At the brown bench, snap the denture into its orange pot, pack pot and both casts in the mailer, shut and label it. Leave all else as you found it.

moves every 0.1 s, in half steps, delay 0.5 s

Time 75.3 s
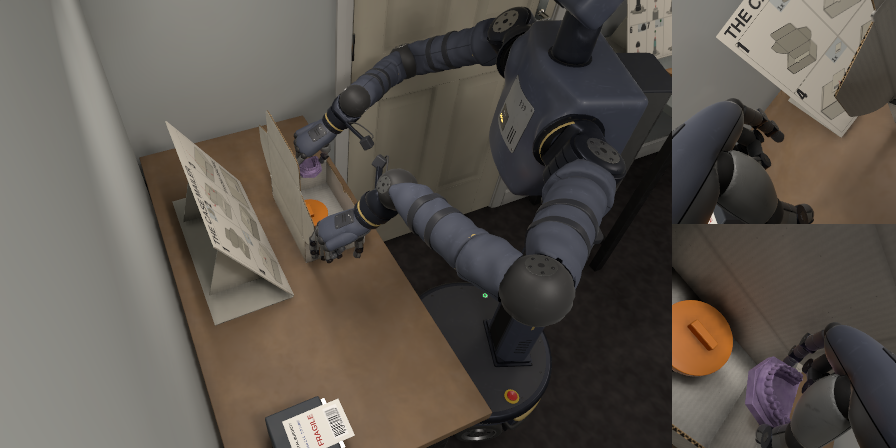C549 R481732505484595526414500449043t515508624i515586625m507545563r490543555l478542551e546700576 L498711417500600500600500504047t515495624i515411625m506457574r490459566l479461560e564644349

R502544500
R502542499
R501532494
R504524491
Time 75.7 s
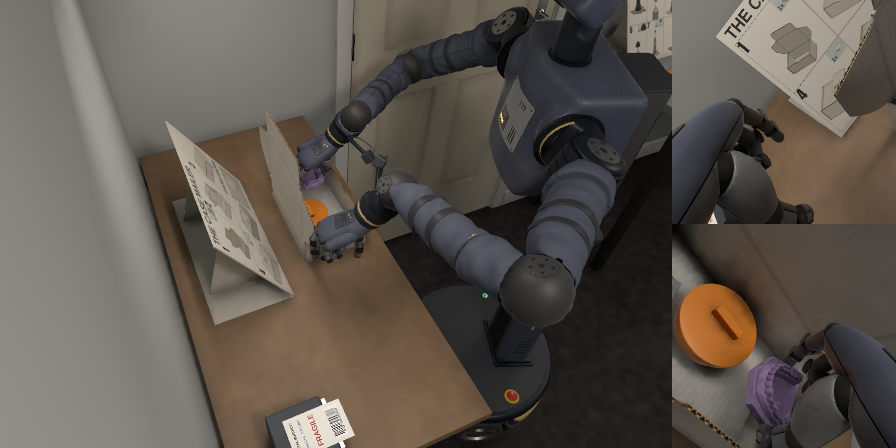C549 R482745506485595526414500449043t515508624i515586625m507545563r490543555l478542551e550705576 L498711417500600500600500504047t515495624i515411625m506457574r490459566l479461560e564644349

R504514493
hold
hold
hold
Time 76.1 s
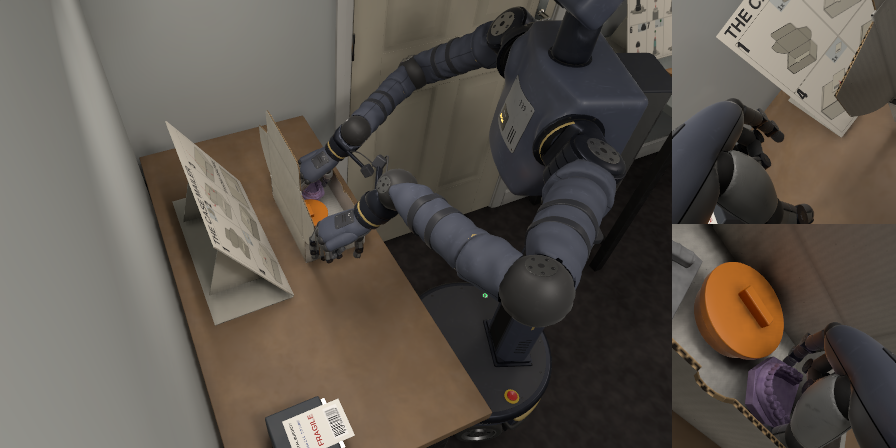C549 R482756506484595526414500449043t515508624i515586625m507545563r490543555l478542551e553708575 L498711417500600500600500504047t515495624i515411625m506457574r490459566l479461560e564644349

Rt501508500i501492500 Lt500492500i500509500
Rt501500500i500499500 Lt500488500i500512500
Rt500498500i500501500 Lt500489500i500512500
Rt500497500i500503500 Lt500490500i500512500
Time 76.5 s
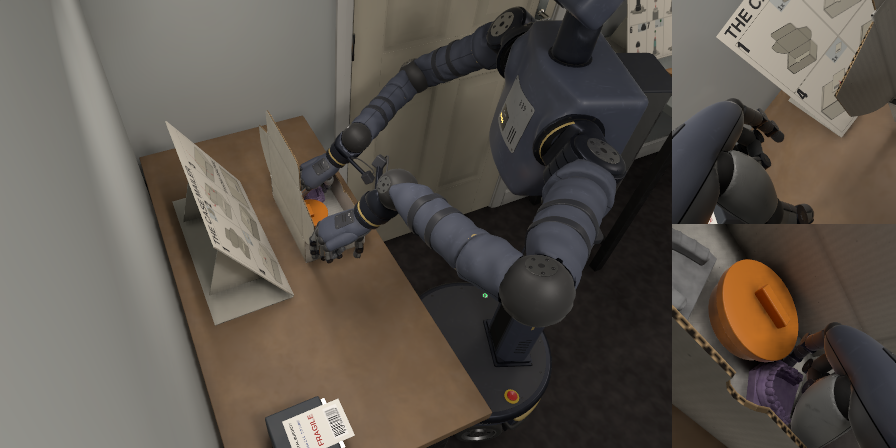C549 R483759505484595526414500449043t514508624i515586625m507545563r490543555l478542551e554710574 L498711417500600500600500504047t515495624i515411625m506457574r490459566l479461560e564644349

Rt500497500i500504500 Lt500491500i500512500
Rt500497500 Lt501491500i501512500
Rt500497500i500503500 Lt501490500i501511500
Ri500501500 Lt500490500i500506500
Lt500499499i500503499
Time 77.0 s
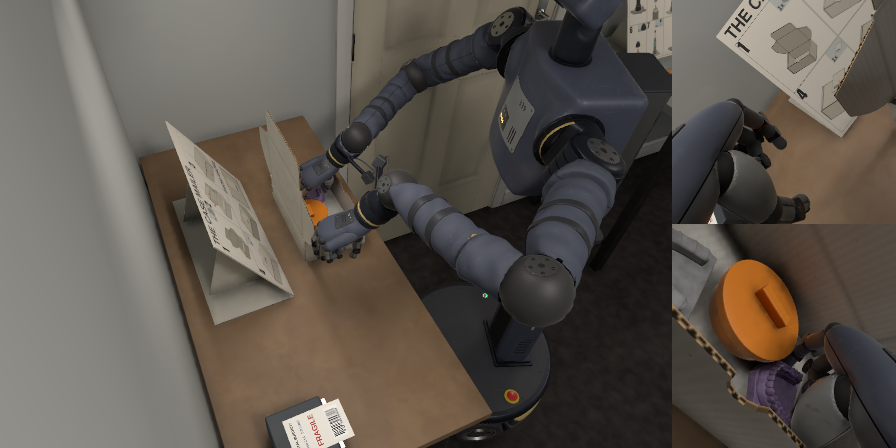C549 R483759505484595526414500449045t514506624i515588625m507545563r490543555l478542551e554710574 L498711417500600500600500504031t515485624i515422625m506457574r490459566l479461560e564644349

Lt500495498i501508498m500500499r500500499l500499499
Lt500498500i500499500m500499500r500501500l500499500
Lt500495499i500503499r500500499l500500499
Lt501492498i501507498m500500497r500500497l501500498
